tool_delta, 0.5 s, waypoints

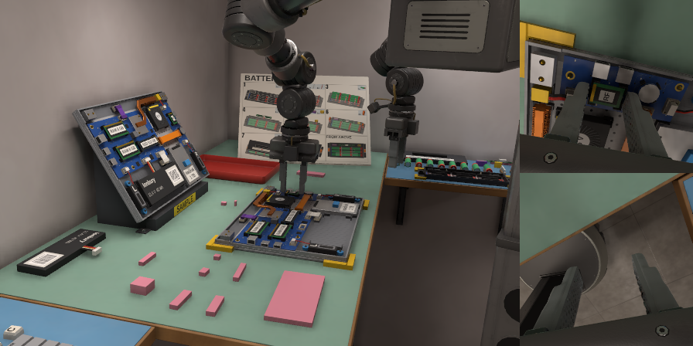R 373 324 1321, 0 100 0, 53 0 85, 50. L 90 368 1195, 0 100 0, 96 0 -27, 35. Base. Camera 1222, 1 27 96, 100 -3 0

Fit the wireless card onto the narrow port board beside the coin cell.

R500500500500499500500 L500500495500500499501 B500500500
